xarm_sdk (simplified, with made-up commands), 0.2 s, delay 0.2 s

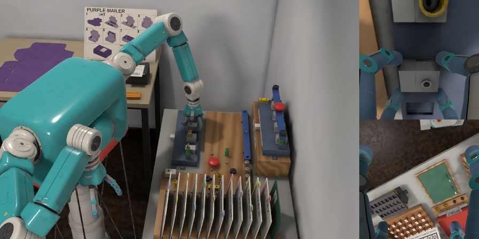R 282 -248 401, 0 0 -100, 79 62 0, 126, tips 0 -73 123, 72 0 123, 0 72 123, -72 0 123. L 214 570 47, 1 0 -100, -39 -92 0, 57, tips 0 35 123, 35 0 123, 0 -35 123, -35 0 123. Base. Camera 896 -935 1388, -35 70 -62, 89 45 1
right.set_servo_cartesian([281.9, -248.2, 401.3, 179.7, -0.2, 128.3])
right.set_gripper_position(850)
right.move_thumb(0.0, -72.6, 123.2)
right.move_index(72.4, 0.0, 123.3)
right.move_middle(0.0, 72.4, 123.3)
right.move_ring(-72.4, 0.0, 123.3)
left.set_servo_cartesian([213.8, 569.8, 46.6, -179.9, -0.5, -22.7])
left.set_gripper_position(384)
left.move_thumb(0.0, 35.3, 122.6)
left.move_index(35.0, 0.0, 122.9)
left.move_middle(0.0, -35.0, 122.8)
left.move_ring(-35.3, 0.0, 122.9)
base.move(0.0, 0.0, 0.0)

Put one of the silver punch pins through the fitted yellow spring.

left.set_servo_cartesian([213.2, 570.0, 56.3, -179.9, -0.5, -22.7])
left.set_gripper_position(387)
left.move_index(35.1, 0.0, 122.7)
left.move_middle(0.0, -35.0, 123.0)
left.move_ring(-35.2, 0.0, 122.9)
